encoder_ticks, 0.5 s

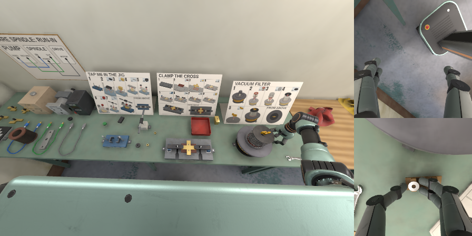R joints 20 43 49 41 -79 -55, 442 -612 881, 0 0 -100, 89 47 0, 23, tips 0 -21 145, 12 20 146, -12 20 146. L joints -58 32 123 18 -62 69, 108 330 832, 0 0 -100, -64 -77 0, 126, tips 0 75 145, 12 -74 147, -12 -74 147. Torso joints 861. Base. Camera 121 1 1609, 54 2 -84, 3 -100 0
2274,2535,2606,2510,1152,1425,23,0,-21,145,12,20,146,-12,20,146,1387,2409,3443,2258,1346,2830,126,0,75,145,12,-74,147,-12,-74,147,861,0,0,2048

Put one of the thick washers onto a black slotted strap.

2275,2535,2605,2510,1152,1425,1,0,-14,144,12,14,146,-12,14,146,1387,2409,3443,2258,1345,2830,126,0,75,145,12,-74,147,-12,-74,147,861,0,0,2048
